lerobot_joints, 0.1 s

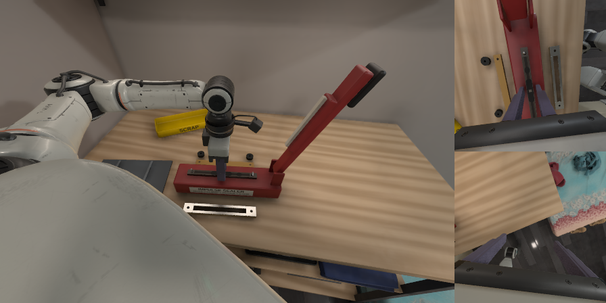R joints 114 46 -102 81 -75 98 -146, 518 -300 246, 0 0 -100, 0 -100 0, 128. L joints 70 65 -74 121 82 -93 1, 379 281 78, 0 0 -100, -81 -59 0, 31. Torso joints 345. Base. Head 40 46. Camera 132 52 516, 53 45 -72, 64 -77 0
{"right_j1.pos": 113.9, "right_j2.pos": 46.0, "right_j3.pos": -102.2, "right_j4.pos": 80.8, "right_j5.pos": -74.6, "right_j6.pos": 97.7, "right_j7.pos": -146.0, "right_grip.pos": 100, "left_j1.pos": 70.1, "left_j2.pos": 65.3, "left_j3.pos": -73.5, "left_j4.pos": 121.5, "left_j5.pos": 82.1, "left_j6.pos": -92.8, "left_j7.pos": 1.2, "left_grip.pos": 24, "t1.pos": 345.4, "forward.pos": 0.0, "left.pos": 0.0, "turn_left.pos": 0.0, "pan.pos": 40.0, "tilt.pos": 45.8}

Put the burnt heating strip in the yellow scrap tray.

{"right_j1.pos": 113.9, "right_j2.pos": 46.0, "right_j3.pos": -102.2, "right_j4.pos": 80.8, "right_j5.pos": -74.6, "right_j6.pos": 97.7, "right_j7.pos": -146.0, "right_grip.pos": 100, "left_j1.pos": 69.8, "left_j2.pos": 65.3, "left_j3.pos": -73.6, "left_j4.pos": 121.4, "left_j5.pos": 81.8, "left_j6.pos": -92.6, "left_j7.pos": 0.6, "left_grip.pos": 24, "t1.pos": 345.4, "forward.pos": 0.1, "left.pos": 0.0, "turn_left.pos": 0.0, "pan.pos": 40.0, "tilt.pos": 45.8}
